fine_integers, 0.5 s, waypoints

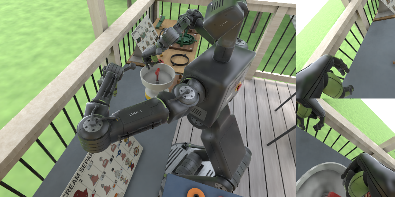R 376 26 358, -1 -1 -100, 95 32 -1, 0, tips 21 44 80, 18 48 124, 6 44 75, -10 40 66, -23 38 60. L 424 258 311, -1 0 -100, -98 18 1, 33, tips 15 -22 124, 23 -70 125, 6 -71 125, -10 -40 66, -21 -39 60. Base. Camera -175 636 964, 47 -51 -72, -74 -67 -1
37609,2552,35772,-18275,-25529,142,0,2115,4417,8015,1760,4809,12427,605,4351,7461,-1001,4035,6610,-2261,3834,6023,42380,25773,31050,20025,-24096,-68,3350,1475,-2229,12432,2343,-7043,12494,605,-7114,12517,-999,-4002,6583,-2104,-3873,5999,0,0,0

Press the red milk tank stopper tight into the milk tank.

39422,3319,32559,-18283,-25573,36,0,2161,4461,8030,1665,4856,12477,607,4340,7483,-1003,4035,6601,-2218,3835,6060,42356,25696,31036,20027,-24105,-71,3367,1494,-2231,12436,2345,-7037,12496,591,-7191,12509,-1004,-4017,6493,-2075,-3864,6007,21,2,-5
